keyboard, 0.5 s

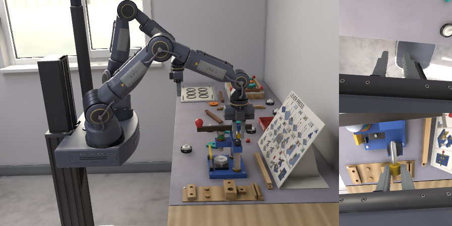R 239 579 1297, 0 100 -1, 100 0 -4, 18. L 22 545 1789, 0 100 0, -3 0 -100, 28. Base. Camera 772, -2 34 94, 100 5 0

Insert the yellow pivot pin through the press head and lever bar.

R> d1 f1 w6 x18
